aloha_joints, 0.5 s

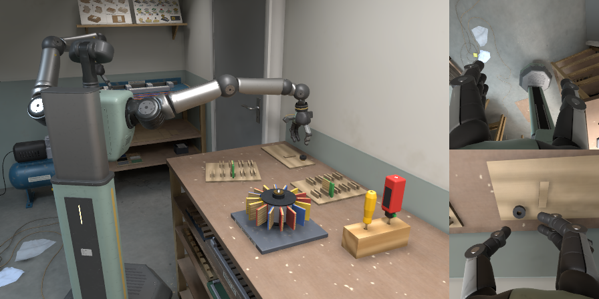R joints -42 119 -33 33 -33 70 52, 315 -899 108, 3 -9 -100, 87 50 -2, 46, tips 0 -33 145, 23 31 146, 0 31 147, -23 101 130. L joints 141 12 -143 66 -84 59 -148, 606 235 277, 1 0 -100, 0 -100 0, 126, tips 0 76 145, 23 -74 147, 0 -74 147, -23 -74 147. Torso joints 632. Base. Camera -1366 -728 678, 93 11 -35, 12 -99 -1
[2.463, 0.217, -2.494, 1.143, -1.459, 1.026, -2.583, 1.00, 0.000, 0.076, 0.145, 0.023, -0.074, 0.147, 0.000, -0.074, 0.147, -0.023, -0.074, 0.147, -0.731, 2.085, -0.582, 0.574, -0.581, 1.228, 0.907, 0.37, 0.000, -0.033, 0.145, 0.023, 0.031, 0.146, 0.000, 0.031, 0.147, -0.023, 0.101, 0.130, 0.632, 0.000, 0.000, 0.000]

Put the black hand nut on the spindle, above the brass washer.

[2.462, 0.216, -2.496, 1.142, -1.459, 1.027, -2.584, 1.00, 0.000, 0.076, 0.145, 0.023, -0.074, 0.147, 0.000, -0.074, 0.147, -0.023, -0.074, 0.147, -0.759, 2.056, -0.529, 0.600, -0.556, 1.163, 0.928, 0.37, 0.000, -0.033, 0.145, 0.023, 0.031, 0.146, 0.000, 0.031, 0.146, -0.023, 0.102, 0.129, 0.632, 0.000, 0.000, 0.000]
